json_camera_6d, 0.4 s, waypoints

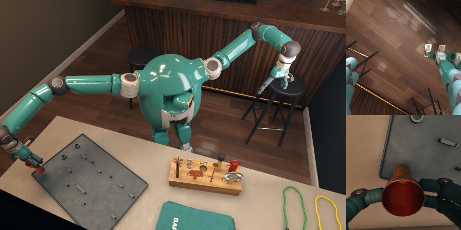R -690 240 1019, 2 66 75, 95 21 -22, 41, tips 0 -32 130, 12 27 130, -12 27 130. L 524 -140 1091, 1 65 76, -95 24 -20, 126, tips 0 75 145, 12 -74 147, -12 -74 147. Base. Camera 1048, -1 -65 -76
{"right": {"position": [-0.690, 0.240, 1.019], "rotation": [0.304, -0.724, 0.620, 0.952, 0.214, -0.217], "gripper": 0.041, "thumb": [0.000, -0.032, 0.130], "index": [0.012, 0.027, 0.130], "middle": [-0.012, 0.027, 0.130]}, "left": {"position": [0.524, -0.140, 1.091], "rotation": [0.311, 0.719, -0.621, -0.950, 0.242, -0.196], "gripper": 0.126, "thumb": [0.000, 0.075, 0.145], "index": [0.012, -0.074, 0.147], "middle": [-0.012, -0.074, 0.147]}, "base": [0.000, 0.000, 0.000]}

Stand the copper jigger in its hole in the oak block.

{"right": {"position": [-0.589, 0.190, 0.961], "rotation": [-0.090, -0.791, 0.605, 0.987, -0.151, -0.051], "gripper": 0.027, "thumb": [0.000, -0.027, 0.129], "index": [0.012, 0.023, 0.130], "middle": [-0.012, 0.023, 0.129]}, "left": {"position": [0.525, -0.140, 1.091], "rotation": [0.311, 0.719, -0.621, -0.950, 0.242, -0.196], "gripper": 0.126, "thumb": [0.000, 0.075, 0.145], "index": [0.012, -0.074, 0.147], "middle": [-0.012, -0.074, 0.147]}, "base": [0.000, 0.000, 0.000]}
